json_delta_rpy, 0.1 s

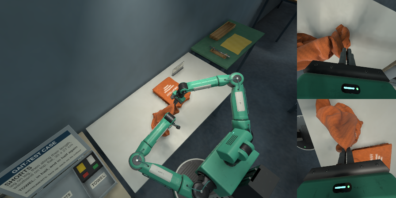R 612 -158 1059, 12 21 -97, 99 2 13, 4. L 537 47 995, 17 2 -99, -15 99 0, 5. Base. Camera 182 487 2240, 44 -36 -82, -68 -73 -4

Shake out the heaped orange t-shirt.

{"right": {"position": {"x": -1.3, "y": 1.7, "z": 13.5}, "rotation": {"roll": -0.3, "pitch": -1.4, "yaw": 0.2}, "grip": 0.00}, "left": {"position": {"x": 5.4, "y": 13.4, "z": 19.9}, "rotation": {"roll": 0.1, "pitch": -1.6, "yaw": 0.2}, "grip": 0.00}}
